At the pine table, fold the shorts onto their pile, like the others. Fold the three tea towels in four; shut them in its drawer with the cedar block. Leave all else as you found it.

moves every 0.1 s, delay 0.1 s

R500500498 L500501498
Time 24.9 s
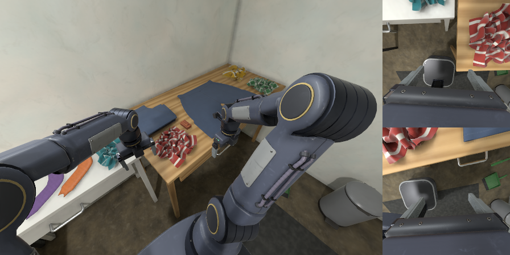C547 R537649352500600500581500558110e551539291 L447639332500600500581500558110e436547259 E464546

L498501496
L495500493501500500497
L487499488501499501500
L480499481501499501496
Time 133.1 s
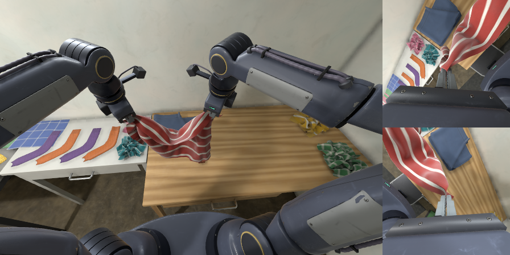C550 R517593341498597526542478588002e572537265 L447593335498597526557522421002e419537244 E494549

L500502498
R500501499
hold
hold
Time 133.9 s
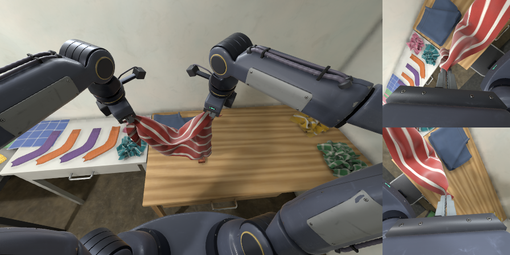C550 R517593342498597526542478588002e572537265 L447593335498597526557522421002e419537244 E494549

hold
hold
hold
hold
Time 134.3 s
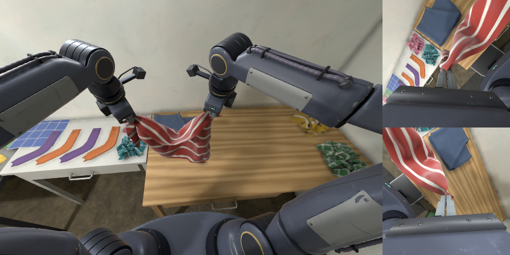C550 R517593342498597526542478588002e572537265 L447593335498597526557522421002e419537244 E494549

hold
hold
hold
hold
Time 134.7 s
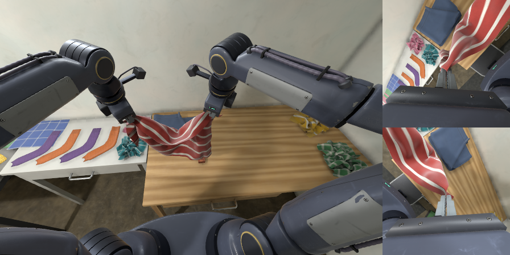C550 R517593342498597526542478588002e572537265 L447593335498597526557522421002e419537244 E494549

hold
hold
hold
hold
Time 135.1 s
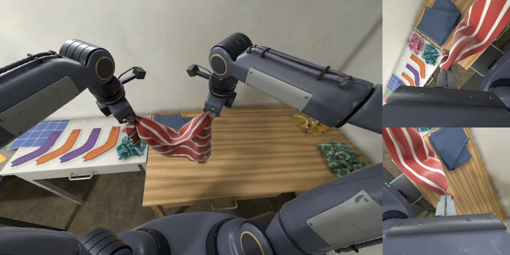C550 R517593342498597526542478588002e572537265 L447593335498597526557522421002e419537244 E494549

hold
hold
hold
hold
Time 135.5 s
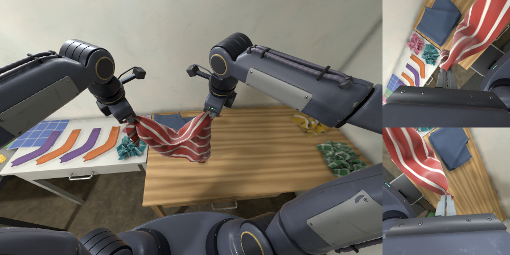C550 R517593342498597526542478588002e572537265 L447593335498597526557522421002e419537244 E494549

hold
hold
hold
hold
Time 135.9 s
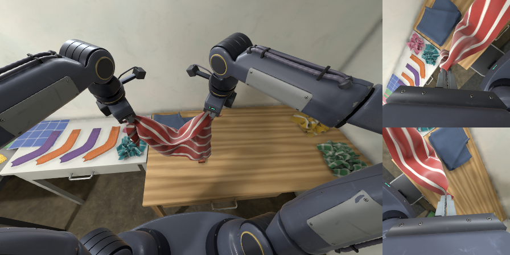C550 R517593342498597526542478588002e572537265 L447593335498597526557522421002e419537244 E494549

hold
hold
hold
hold
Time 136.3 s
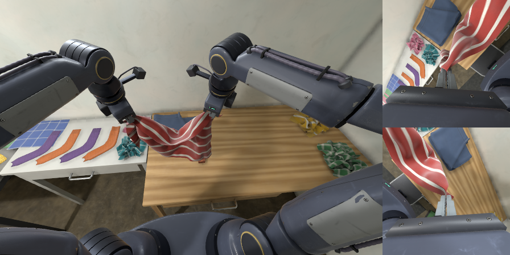C550 R517593342498597526542478588002e572537265 L447593335498597526557522421002e419537244 E494549

hold
hold
hold
hold
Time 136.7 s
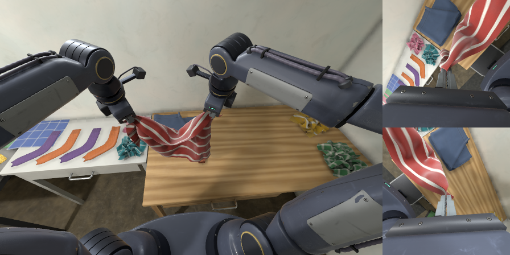C550 R517593342498597526542478588002e572537265 L447593335498597526557522421002e419537244 E494549

hold
hold
hold
hold
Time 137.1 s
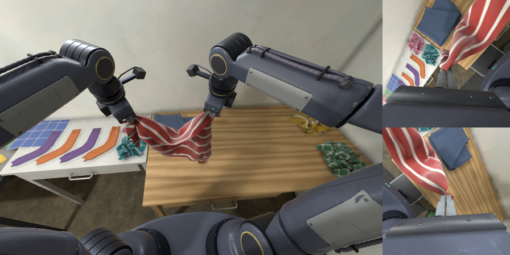C550 R517593342498597526542478588002e572537265 L447593335498597526557522421002e419537244 E494549

hold
hold
hold
hold
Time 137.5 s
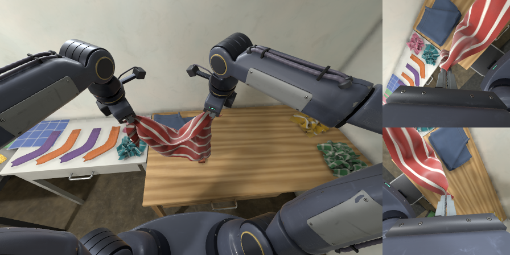C550 R517593342498597526542478588002e572537265 L447593335498597526557522421002e419537244 E494549

hold
hold
hold
hold
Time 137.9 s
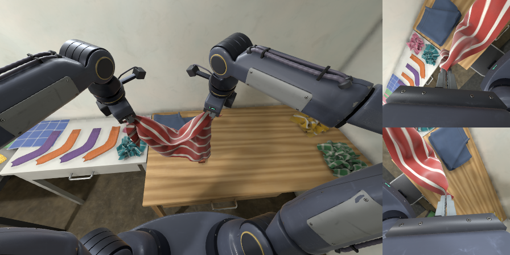C550 R517593342498597526542478588002e572537265 L447593335498597526557522421002e419537244 E494549

hold
R503500498500501501500 L499500498
R507500498 L498499497500499500500
R513499497500502501500 L496498496500498500500
R518498497500503500500 L495498495500497499500
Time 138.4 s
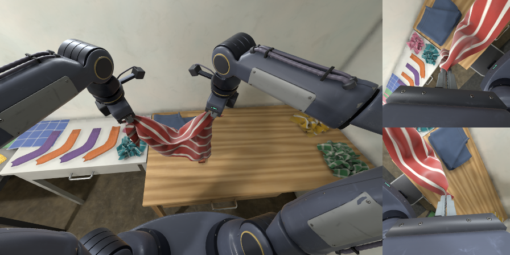C550 R520593341497597526543478587002e573537263 L446592335497597526558522422002e419537243 E494549

R523497497500504500500 L493497494500497499500
R525496497500504501500 L492497493500497499500
R525497497500503501500 L493497494501497499500
R522497498500503501500 L494497495501497500500
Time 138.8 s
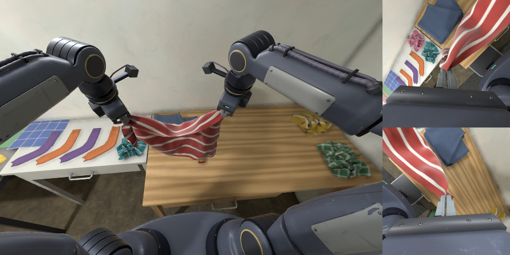C550 R529591341497597526548479585002e575537257 L443591333498597526562521425002e417537241 E494549

R516498498 L495498496500498500500
R510499498500502500500 L497499497500498500500
hold
hold
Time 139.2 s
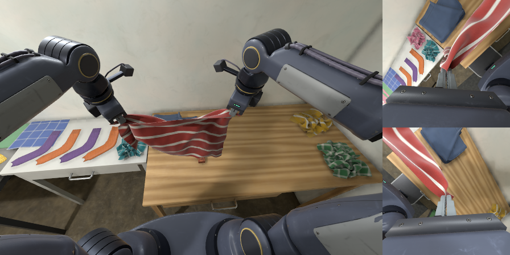C550 R534590341498597525550479584002e575537254 L442590332497597526564521427002e417537240 E494549

hold
hold
hold
hold
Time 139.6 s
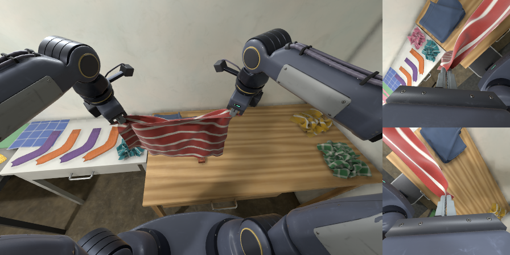C550 R534590341498597525550479584002e575537254 L442590332497597526564522427002e417537240 E494549

hold
hold
hold
hold
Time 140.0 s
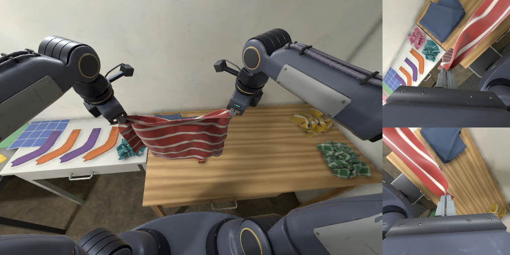C550 R534590341498597525550479584002e575537254 L442590332497597526564522427002e417537240 E494549

hold
hold
hold
hold
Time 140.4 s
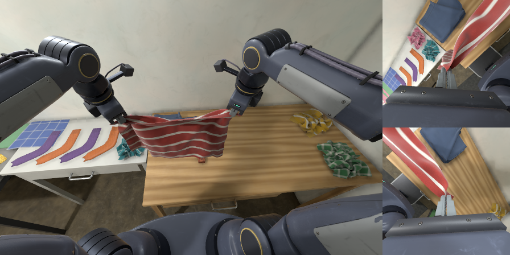C550 R534590341498597525550479584002e575537254 L442590332497597526564522427002e417537240 E494549

hold
hold
hold
hold
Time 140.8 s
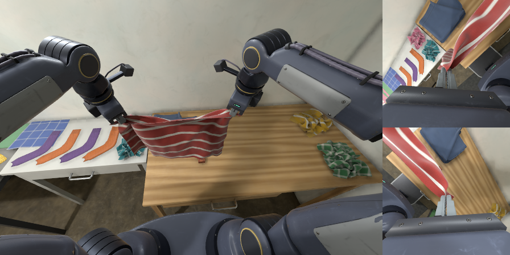C550 R534590341498597525550479584002e575537254 L442590332497597526564522427002e417537240 E494549

hold
hold
hold
hold
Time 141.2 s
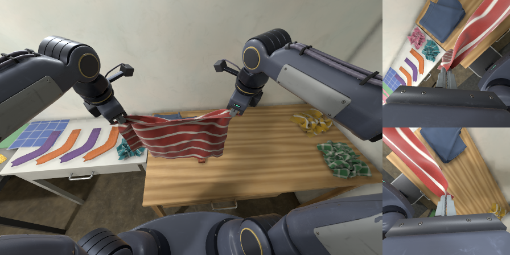C550 R534590341498597525550479584002e575537254 L442590332497597526564522427002e417537240 E494549

hold
hold
hold
hold
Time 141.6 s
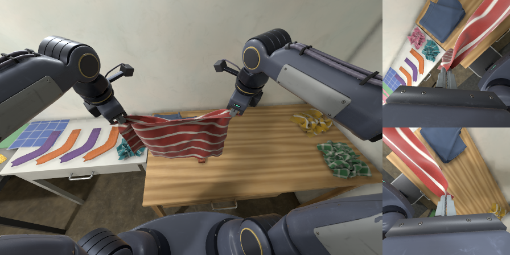C550 R534590341498597525550479584002e575537254 L442590332497597526564522427002e417537240 E494549

hold
hold
hold
hold
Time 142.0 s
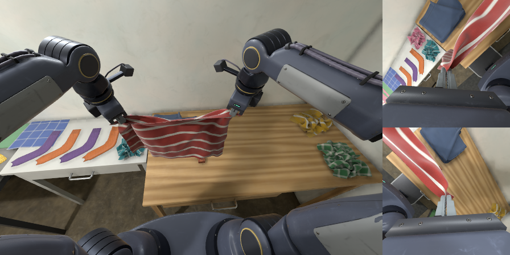C550 R534590341498597525550479584002e575537254 L442590332497597526564522427002e417537240 E494549

hold
hold
hold
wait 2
B500495500
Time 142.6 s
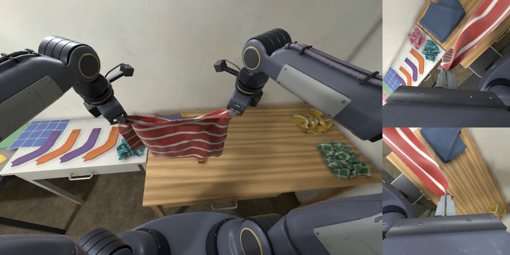C550 R534590341498597525550479584002e575537254 L442590332497597526564522427002e417537240 E494549

B499484500
L502500498 B499471500
B498459500
R505501499 B498449499
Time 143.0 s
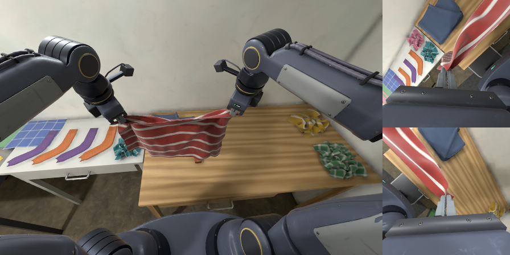C550 R535590341498597526550479584002e576538254 L442590332498597526564521427002e418537240 E494549

B497441499
B497435499
B497433499
B497431499
